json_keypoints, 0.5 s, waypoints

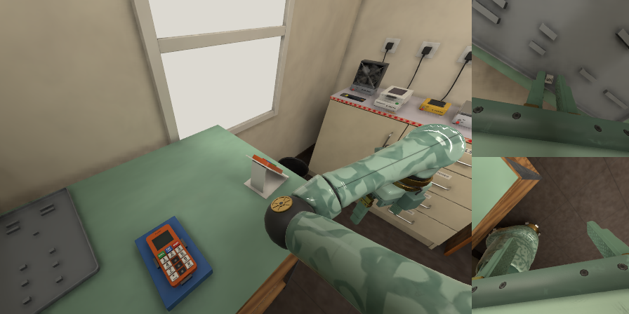R 402 -424 47, 0 0 -100, 2 -100 0, 110. L 597 545 30, 0 0 -100, -83 55 0, 18. Base. Camera 203 -18 462, 76 -17 -63, -21 -98 0
{"right": {"points": [401.9, -423.7, 167.5, 400.5, -358.8, 47.5, 402.8, -488.7, 47.5]}, "left": {"points": [597.1, 544.6, 149.9, 581.1, 554.9, 29.9, 612.6, 534.1, 29.9]}, "base": [0.0, 0.0, 0.000]}

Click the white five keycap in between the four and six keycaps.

{"right": {"points": [401.8, -423.6, 167.4, 400.4, -358.7, 47.4, 402.8, -488.7, 47.5]}, "left": {"points": [597.1, 544.3, 138.8, 588.5, 549.7, 18.9, 605.1, 538.7, 18.8]}, "base": [-0.1, 0.1, 0.000]}
